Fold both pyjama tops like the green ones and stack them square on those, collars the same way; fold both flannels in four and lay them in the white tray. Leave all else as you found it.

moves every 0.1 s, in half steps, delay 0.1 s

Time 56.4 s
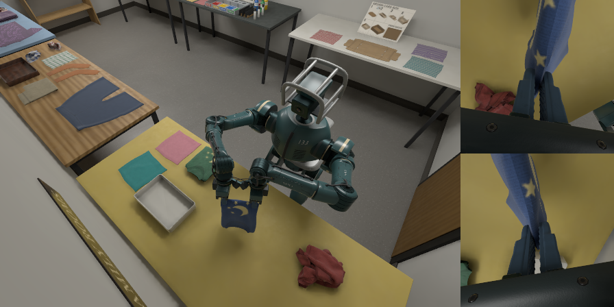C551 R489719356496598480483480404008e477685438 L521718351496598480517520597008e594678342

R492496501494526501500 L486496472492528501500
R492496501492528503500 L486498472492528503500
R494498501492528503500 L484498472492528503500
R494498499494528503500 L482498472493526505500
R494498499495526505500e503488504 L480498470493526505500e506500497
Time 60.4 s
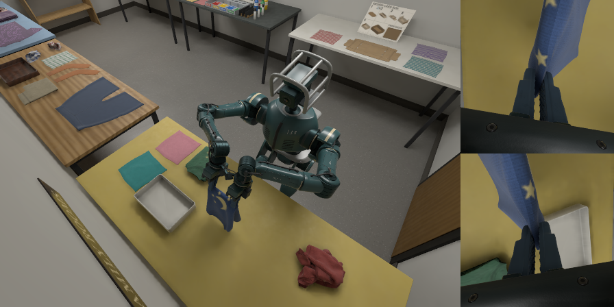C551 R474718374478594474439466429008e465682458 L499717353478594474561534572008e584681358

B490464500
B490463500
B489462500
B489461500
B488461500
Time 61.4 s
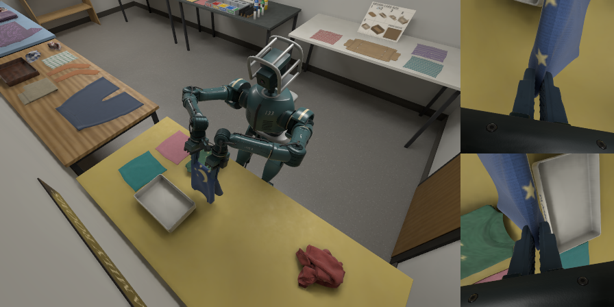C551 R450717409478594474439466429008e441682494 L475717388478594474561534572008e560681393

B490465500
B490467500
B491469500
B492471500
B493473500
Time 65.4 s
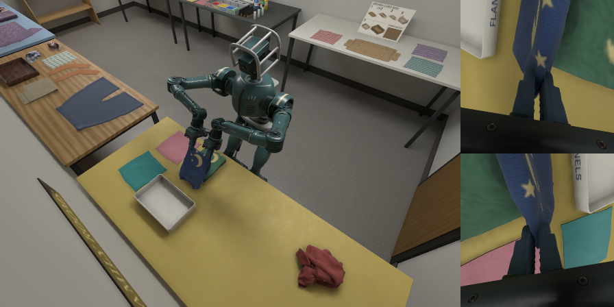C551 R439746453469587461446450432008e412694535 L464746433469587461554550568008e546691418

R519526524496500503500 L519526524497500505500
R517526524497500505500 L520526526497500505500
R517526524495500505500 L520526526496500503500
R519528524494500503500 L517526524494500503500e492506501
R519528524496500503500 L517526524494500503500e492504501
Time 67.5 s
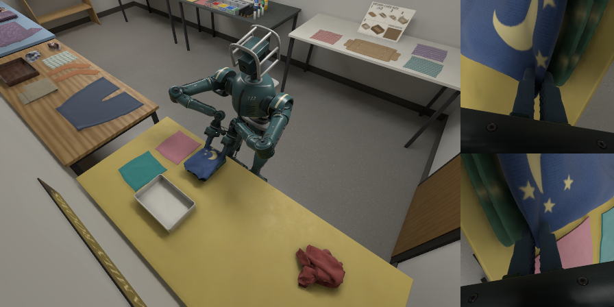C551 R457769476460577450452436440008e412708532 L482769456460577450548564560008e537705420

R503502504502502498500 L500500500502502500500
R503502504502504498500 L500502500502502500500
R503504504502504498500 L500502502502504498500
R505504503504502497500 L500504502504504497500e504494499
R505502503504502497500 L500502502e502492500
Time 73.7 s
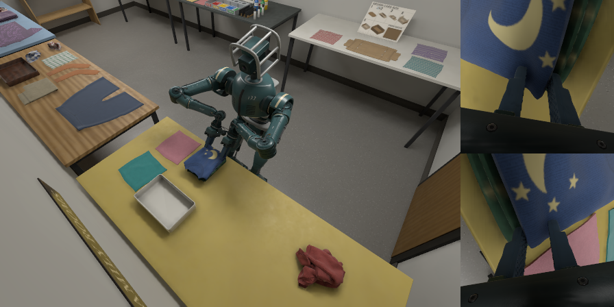C551 R458770477460579453449439440027e412709531 L483770456460579453551562560026e539704419

R510484513505500495500 L510484513505500493500
R512474515511502492500 L512474515511500490500
R512468513515502490505 L512470513513500488506
R505466507516500486500 L509468505514500486500
R498470502516500484507 L504470497518500483508
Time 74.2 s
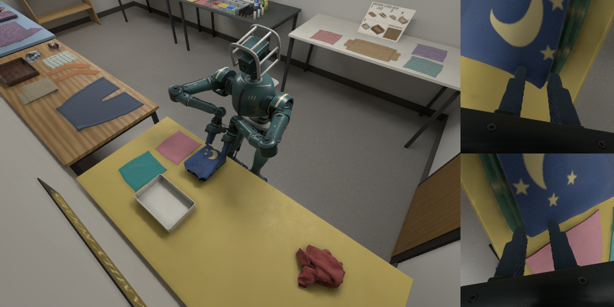C551 R461765480464584459446446436030e412706532 L485765459465584459554554564028e541701419

R494470501518500485500 L501470494518500483500
R494470501518500485504 L501470494518500485505
R492468501518500483500e491476523 L501470494518500485500
R488466502516500486504 L501468490516500486503
R486464500515500488500 L502466486515500488500
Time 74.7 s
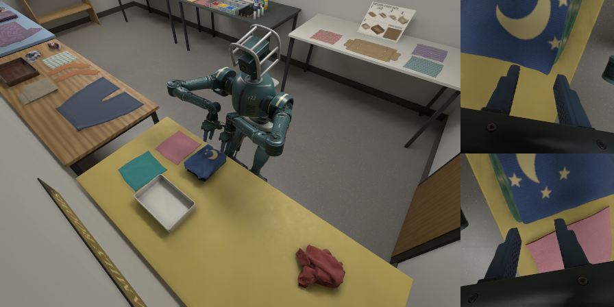C551 R459756481477594474439465429041e410700538 L486756458478594474561534571041e548696417

R482464500513500488504 L506466481513500488504
R476464501513500488500 L505464475513500488500
R470464502513500488500 L504464471513500490500
R474470502511500490500 L505470475509500493500
R482478500507500495500 L504478481507500495500
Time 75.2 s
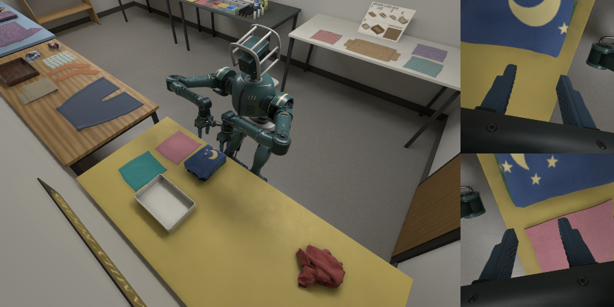C551 R453747481488598486436482425049e408696544 L487747453488598486564518575048e554693416

R490488499 L503490490
L501498496500500498503
R500500500500500500500
hold
hold
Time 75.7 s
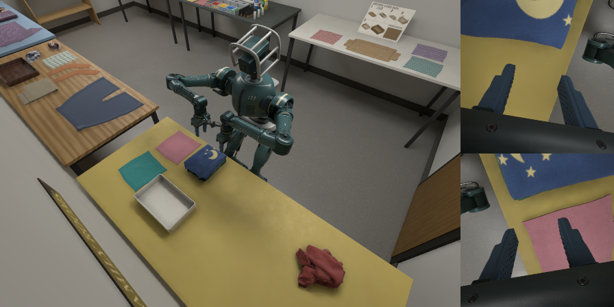C551 R451744481491599489436486425049e408695545 L487744450491599489565514575051e555692416

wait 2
B500502500
B501504500
B501506500
B501508500
B501510500
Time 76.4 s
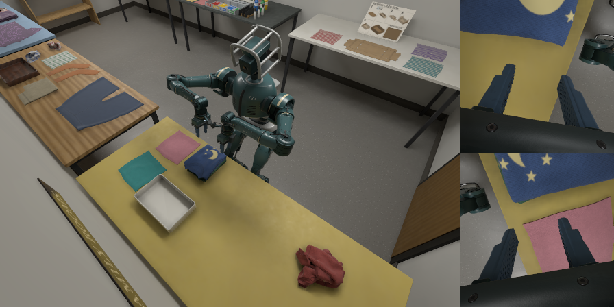C551 R452744480491599489436486425049e409695544 L488744449491599489564514575051e556692415

R500500500 B502512500
B502514500
B502515500
B502517500
B503519500
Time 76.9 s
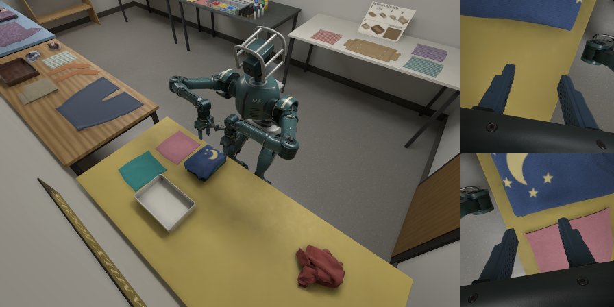C551 R457744474491599489436486425049e414695539 L493744443491599489564514575051e561692410

B503521500
B503523500
B503524500
B503526500
B504527501
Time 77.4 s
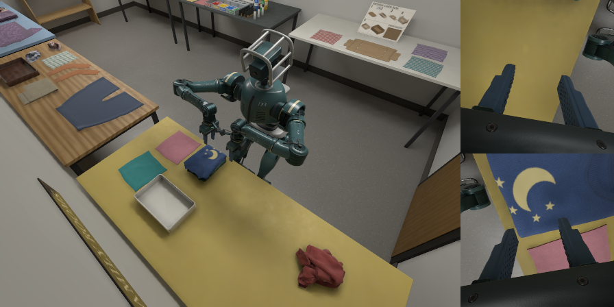C551 R465744465491599489436486425049e422695530 L502744434491599489564514575051e569692401

B504529501
B504530500
B504532500
B505533500
B505534500
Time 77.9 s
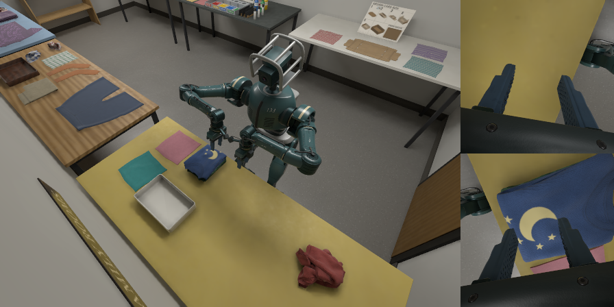C551 R476744453491599489436486425049e432695518 L513744422491599489564514575051e580692389

B505535500
B505536500
B505537500
B505537500
B505538500
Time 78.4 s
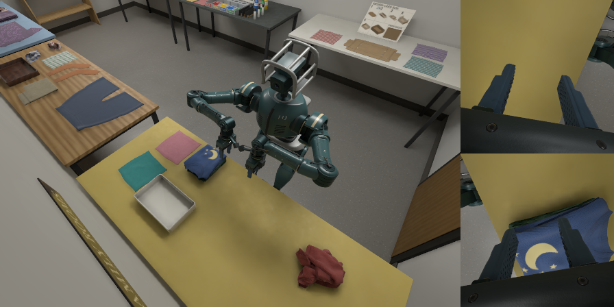C551 R489744438491599489436486425049e445695503 L526744407491599489564514575051e593692374

B505539500
B505540500
B506540501
B506540501
B506540500
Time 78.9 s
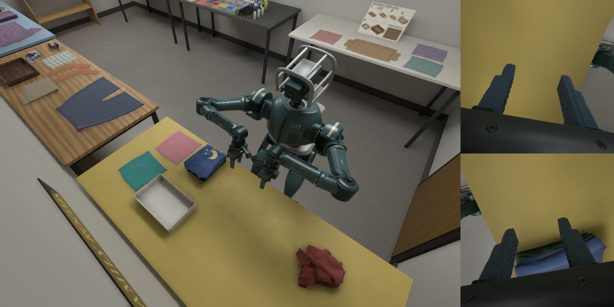C551 R504744422491599489436486425049e460695487 L540744391491599489564514575051e607692358

B505541500
B505541500
B506541500
B506541500
B506540500
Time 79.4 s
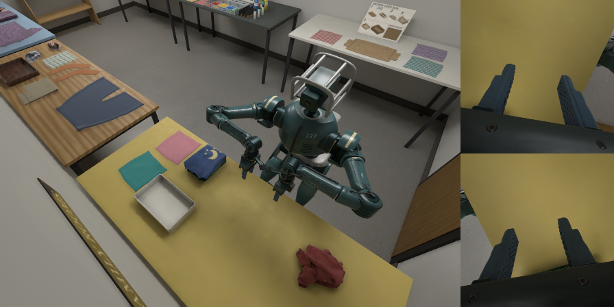C551 R519744405491599489436486425049e475695470 L555744374491599489564514575051e622692342

B505540500
B505540500
B505539501
B505538501
B505537500
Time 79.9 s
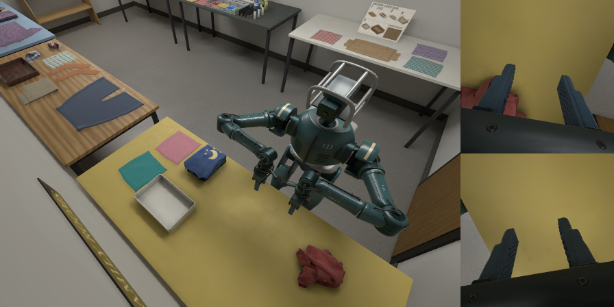C551 R534744389491599489436486425049e489695454 L570744358491599489564514575051e637692325

B505537500
B505536500
B505535500
B505534500
B505532500
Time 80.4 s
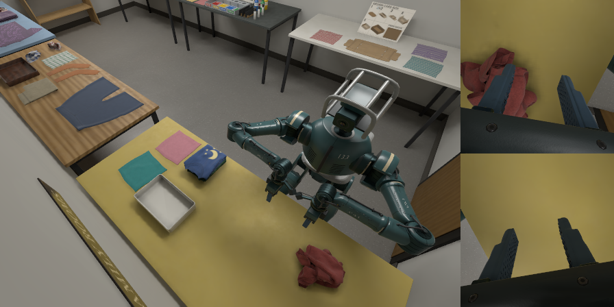C551 R547744374491599489436486425049e503695439 L583744343491599489564514575051e650692310

B504531500
B504530500
B504529500
B504528500
B504526500
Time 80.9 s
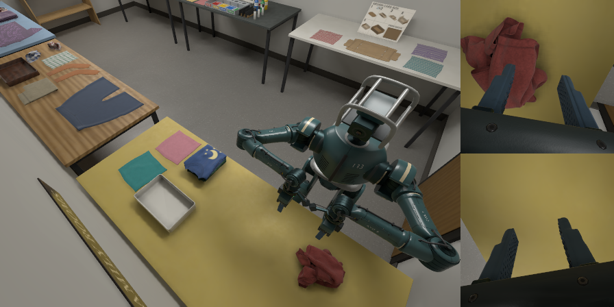C551 R558744361491599489436486425049e514695426 L595744330491599489564514575051e662692298

B503524500
B503522500
B503521500
B503519501
B502517501
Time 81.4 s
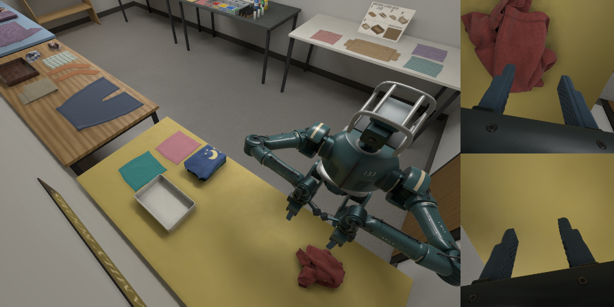C551 R566744352491599489436486425049e523695416 L603744321491599489564514575051e670692288

B502515500
B502514500
B502512500
B501510500
B501508500
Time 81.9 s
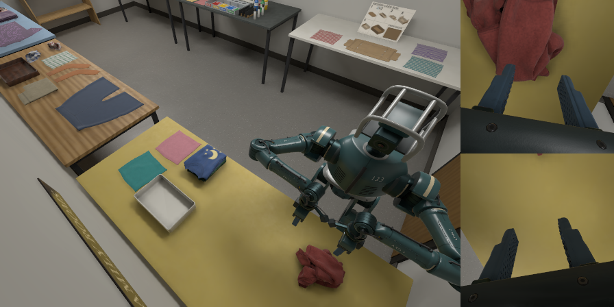C551 R572744346491599489436486424049e528695410 L608744315491599489564514576051e676692282

B501506500
B500504500
hold
hold
hold
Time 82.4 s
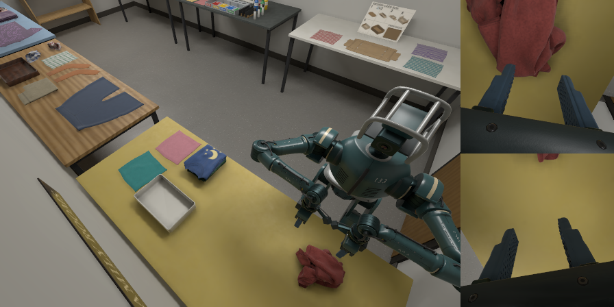C551 R573744345491599489436486424049e530695408 L610744314491599489564514576051e678692280

hold
hold
R502510488502500500500 L510500486504500501500
R507520475504500497496 L520500469508500501503
R511532460505500495500 L531500449512500502500
R512540452505500495494 L538500438517502504506
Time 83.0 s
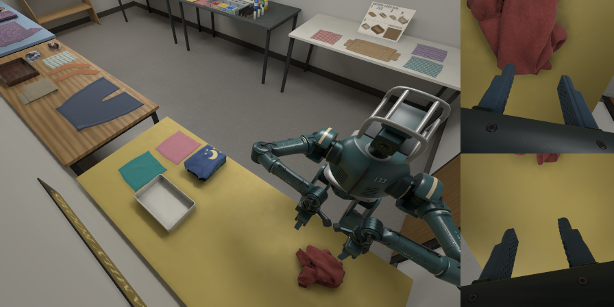C551 R574746342492599491436487424048e531696405 L612744311491599492564512576052e683694279

R512544452505500495500 L542500436519502504500
R512546458505500495497 L542500436517502504500
R512546466505500495500 L542500436517500504500
R510546470505500495500 L542500436517500506500
R511548476503500495500 L540500438518500512500e564510513
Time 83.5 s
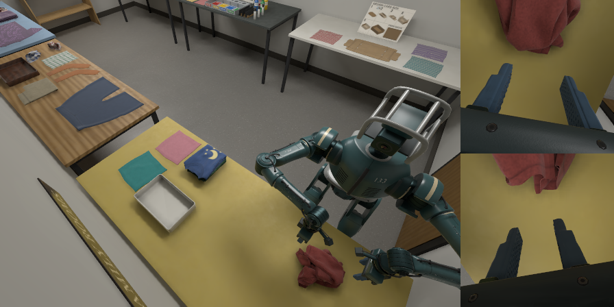C551 R577758330496600496435495424039e535703393 L623744293487599508565502576058e703700279

R509548481 L538500440517500518503
R508546483502500498500 L538500440515500520500
R508546485502500498497 L537502443515500518500
R507540491502500498500 L530500454512500515500
R505528495502500498497 L522500467510500511500
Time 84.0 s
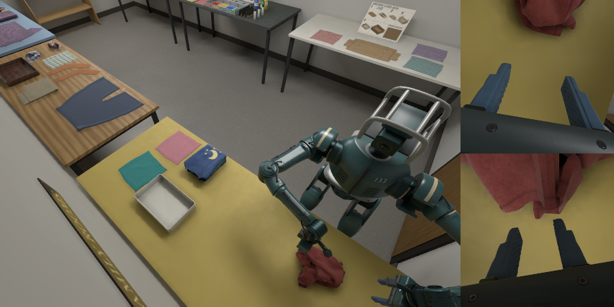C551 R579770325499600499435499424039e538710388 L633744277472593523565500576061e720704283

R502512498 L510500483
R500504500
L500500500
hold
hold
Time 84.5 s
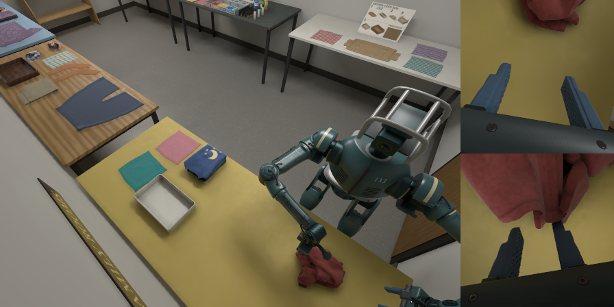C551 R580774324500600500435500424036e539712387 L636744272468591527565500576061e723706284

hold
R500502500
R500508500e500498500
R500512500e500500500
R500510500e500500500 L500500500
R500510500
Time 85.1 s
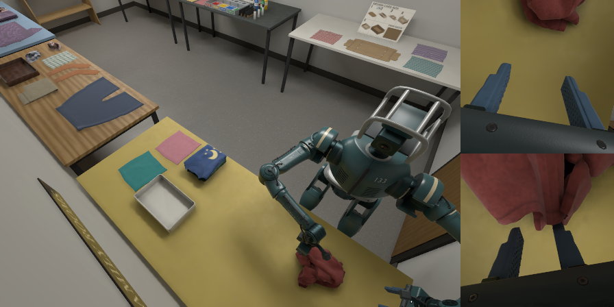C551 R580776324500600500435500424036e539712387 L636744272468591527565500576061e723705284

R500510498
R500512500
R500512500
R500512500
R500512498
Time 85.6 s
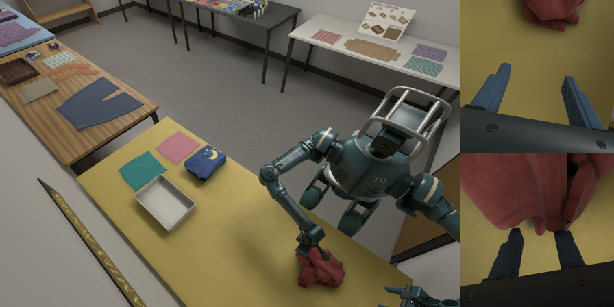C551 R580779324500600500435500424036e539713387 L636744272468591527565500576061e723705284

R500512500
R502512500
R502510500
R500510500
R500510500
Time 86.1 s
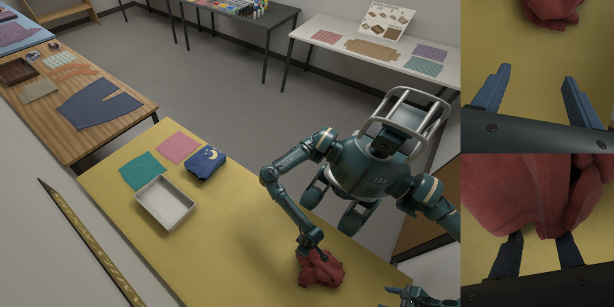C551 R580782324500600500435500424036e540715386 L636744272468591527565500576061e723705284

hold
R500502500
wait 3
R500504500
R500504500500500500495
R500504500
hold
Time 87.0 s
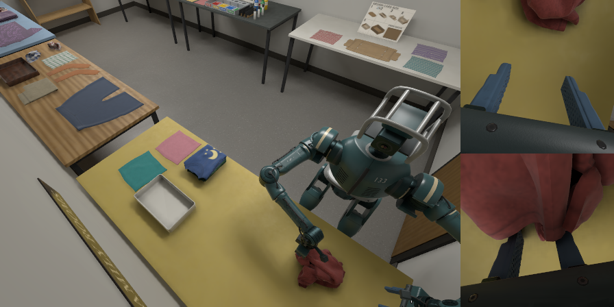C551 R580783324500600500435500424033e540716386 L636744272468591527565500576061e723705284

R500506500
R500506500500500500494
hold
R500506502502500500500
hold
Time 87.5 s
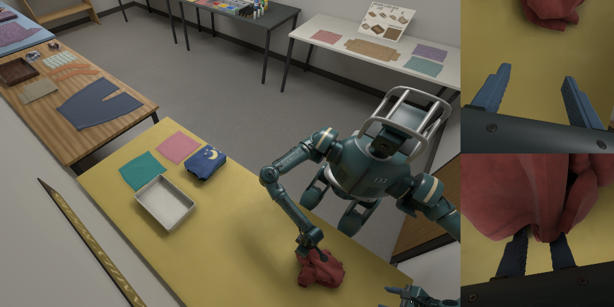C551 R580783324500600499435499424025e540716387 L636744272468591527565500576061e723705284

R502506502502500500495
hold
hold
hold
R501504504502500500494
hold
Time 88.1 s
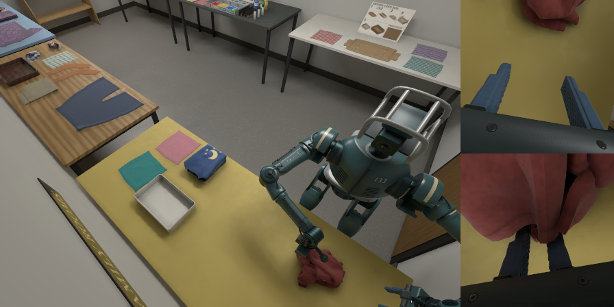C551 R580783324500600499435499424016e540716386 L636744272468591527565500576061e723705284

R500506502
hold
R502506502502500500493
R500506502502500500493
hold
hold
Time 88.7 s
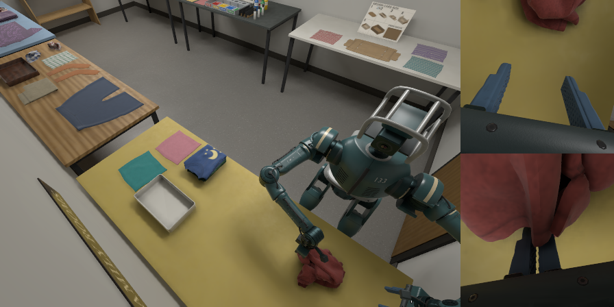C551 R580783324500600500435500424006e540716386 L636744272468591527565500576061e723705284

hold
hold
hold
hold
hold
hold
hold
R500504502
hold
R500506502
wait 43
R500498502e500496500 L500492500e500492500
R500486502e500482500 L500480500e500478500
R500470500500500500495e500468500 L500466500e500466500
R502454498e500458500 L500456500e500460500
R502448500e500454500 L500448500e498456500
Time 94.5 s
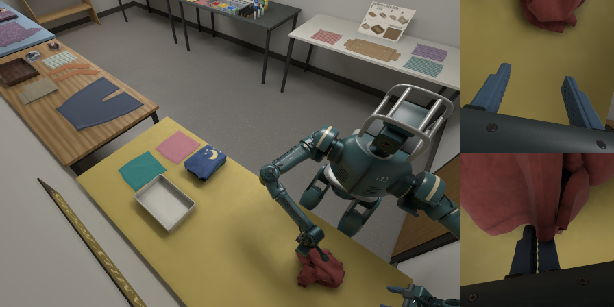C551 R580779324500600500435500424004e540712386 L636739272468591527565500576061e723701284

R500450500e500454500 L500452500e500456500
R498456500e500456500 L500456500e500456500
R500458500e500456500 L500458500e500456500
R500458500e500458500 L500458500e500458500
R500458500e500460500 L500460500e500460500
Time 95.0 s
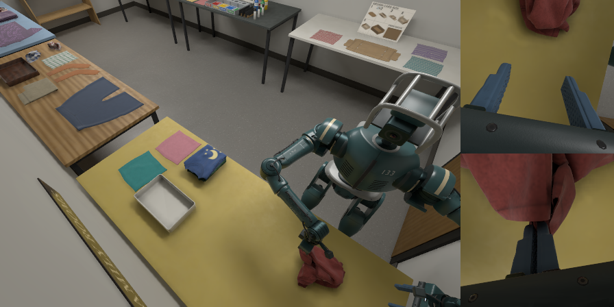C551 R580766324500600500435500424003e540700386 L636726272468591527565500576061e723689284

R500462500e500460500 L500460500e500460500
R500462500e500460500 L500460500e500458500
R500460500e500460500 L500460500e500460500
R500460500e500462500 L500462500e500462500
R500462500e500462500 L500464500e500462500
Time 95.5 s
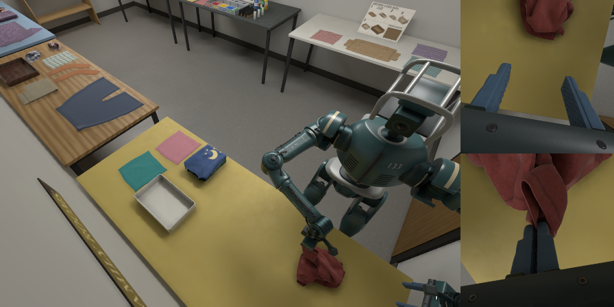C551 R580755324500600500435500424003e540689386 L636715272468591527565500576061e723678284

R500470500e500466500 L500470500e500464500
R500482500e502474500 L500480500e502470500
hold
L500500500
hold
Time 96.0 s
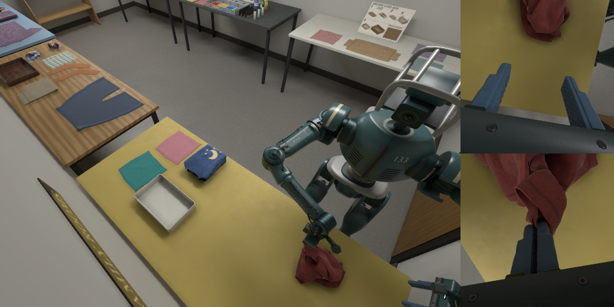C551 R580749324500600500435500424003e540681386 L636709272468591527565500576061e723670284

hold
hold
R500482498498500498500
R501464496494500497500
R501446494490500497500
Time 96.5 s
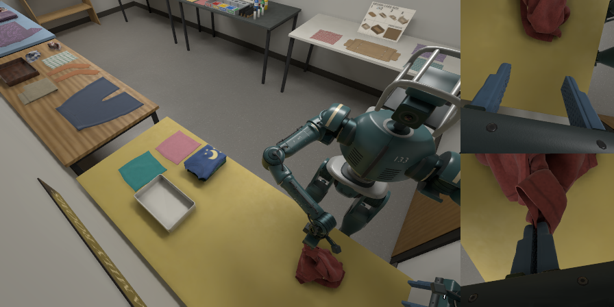C551 R580748324500600499435500424003e540681387 L636709272468591527565500576061e723670284

R501432492489500495500
R503424492487498496500
R501424492487498496500
R501426492487500496500e490466515 Le498500500
R501426492487500494500e490464517
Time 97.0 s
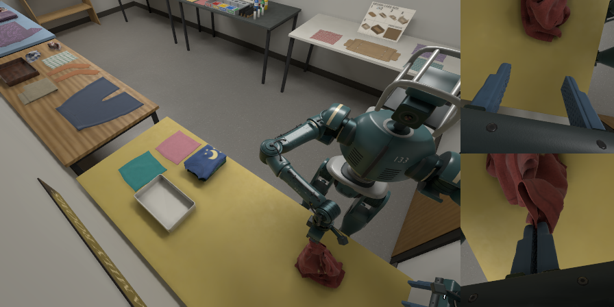C551 R581730322504599488435494424003e537674391 L636709272468591527565500576061e723670284

R503424492487500494500
R503424492487500496500
R501426492485500496500
R499426492483500494500
R499426492483500494500
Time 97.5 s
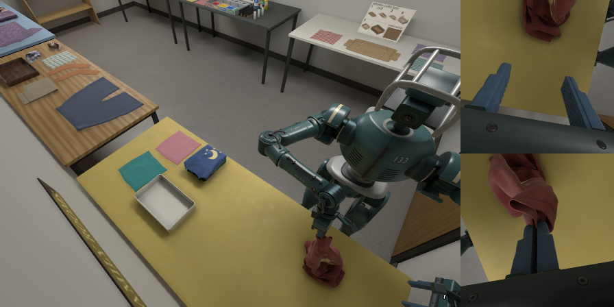C551 R581709320508597476435487425003e535666395 L636709272468591527565500576061e723670284

R501424492483500494500
R501426492483500492500
R501426492483500492500e496476517
R499424492483500494500e498476514
R499424492481500494500e498478514
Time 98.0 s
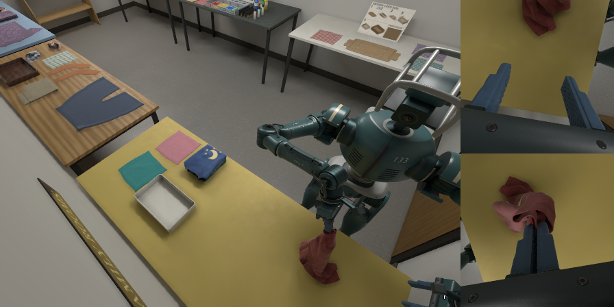C551 R581689317514591461434480428003e533660399 L636709272468591527565500576061e723670284

R499426492481500493500e498482514
R499424494481500493500e500482512
R499426496483500494500e500482512
R499424496483500494500
R499424496481500493500
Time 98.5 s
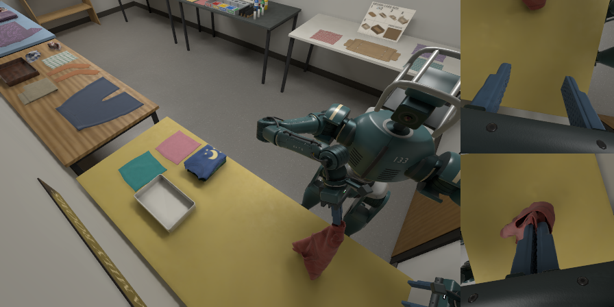C551 R581669315519582446432472432003e533655402 L636709272468591527565500576061e723670284

R497426496481500493500
R497426496481500494500
R497426496481500494500
R498424498481500494500
R498428498483500494500e503482508
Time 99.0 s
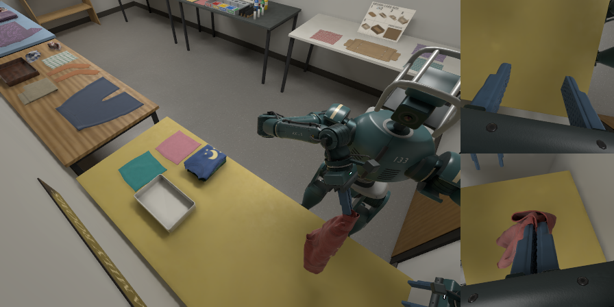C551 R580648314524571433430464438003e534651404 L636709272468591527565500576061e723670284

R498440498487500494500e505480505
R498456498489500495500
R500478500
R500494500
hold
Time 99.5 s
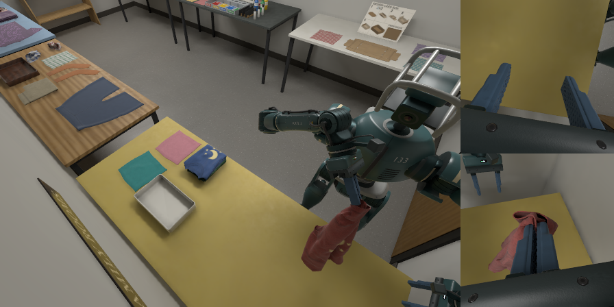C551 R580635314526562426429461442003e535647405 L636709272468591527565500576061e723670284

hold
hold
hold
hold
hold
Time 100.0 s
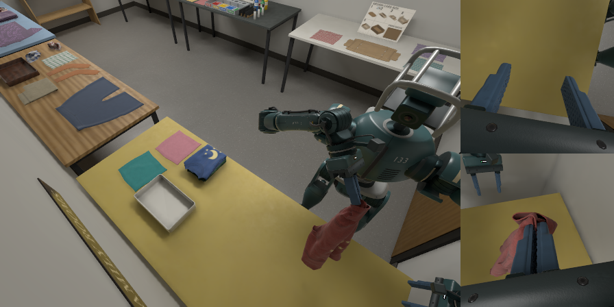C551 R580635314526562426429461442003e535647405 L636709272468591527565500576061e723670284

hold
hold
hold
hold
R500500500498500500500
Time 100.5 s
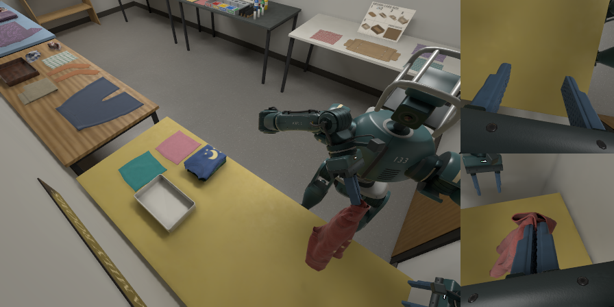C551 R580635314526562426429461442003e535647405 L636709272468591527565500576061e723670284

hold
hold
hold
hold
hold
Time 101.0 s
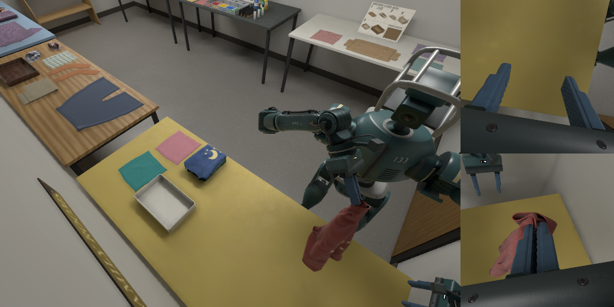C551 R580635314526561426429460442003e534647405 L636709272468591527565500576061e723670284

hold
hold
hold
hold
hold
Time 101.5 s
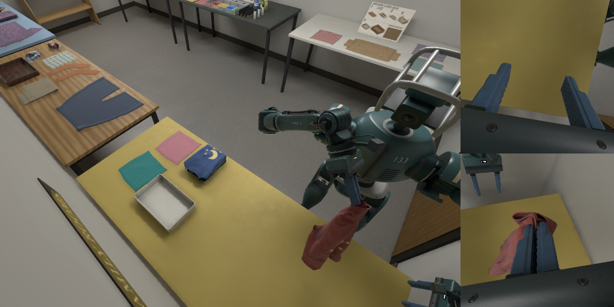C551 R580635314526561426429460442003e534647405 L636709272468591527565500576061e723670284

hold
hold
hold
hold
hold
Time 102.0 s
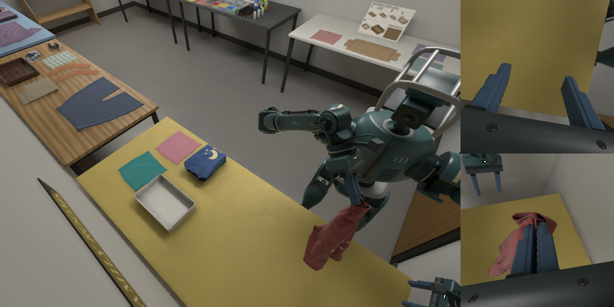C551 R580635314526561426429460442003e534647405 L636709272468591527565500576061e723670284

hold
hold
hold
hold
hold
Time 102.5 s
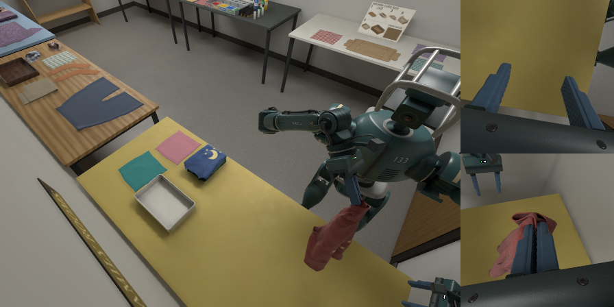C551 R580635314526561426429460442003e534647405 L636709272468591527565500576061e723670284

hold
hold
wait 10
R497502496 L495502509500494502500
R493504491 L490504515499488506496
R488508487 L483506524497480508500
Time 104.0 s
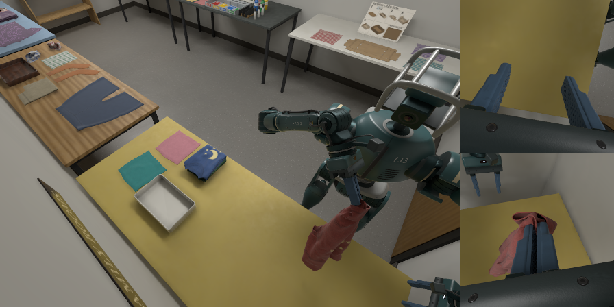C551 R579635314526561426429460442003e534647405 L636709273467591527563500578061e723670284

R486510484 L478508531495474511500
R485512482 L474508534495470511500
R485512482 L474508534497470510496
R483512482 L474510532497472510500
R485512482 L472510532496472513500
